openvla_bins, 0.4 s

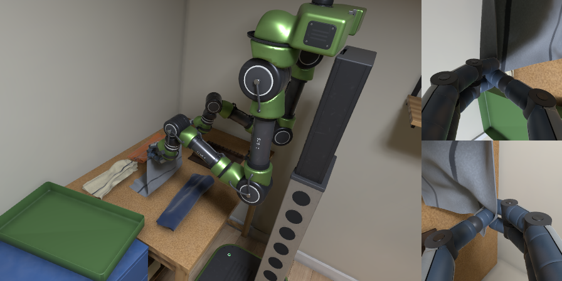R -131 -39 1361, -80 29 53, -47 -84 -25, 0, tips 0 -5 145, 12 2 147, -12 2 146. L -245 58 1178, -67 19 72, 37 92 10, 0, tips 0 2 144, 12 0 145, -12 -2 146. Base. Camera 939, 13 -84 -52

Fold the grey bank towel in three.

107 122 139 127 130 124 0 128 128 128 128 128 128 128 128 128 108 123 138 124 129 125 0 128 128 128 128 128 128 128 128 128 128 128 128
